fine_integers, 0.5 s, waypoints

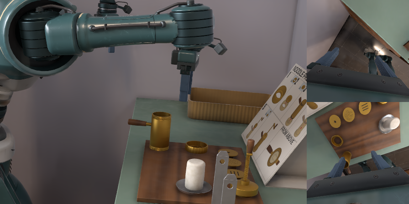R 461 -116 1011, 0 1 -100, -56 -83 0, 78. L 415 424 1049, 0 0 -100, 0 -100 0, 110. Base. Camera -181 -1300 1328, 41 88 -25, 91 -40 7
46069,-11628,101106,-30001,9138,62,7800,41487,42407,104923,31415,19,17,11000,0,0,0

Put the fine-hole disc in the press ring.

57466,-17480,89057,-25765,17836,-40,7800,41487,42406,104914,31412,19,11,11000,-18,-12,-1
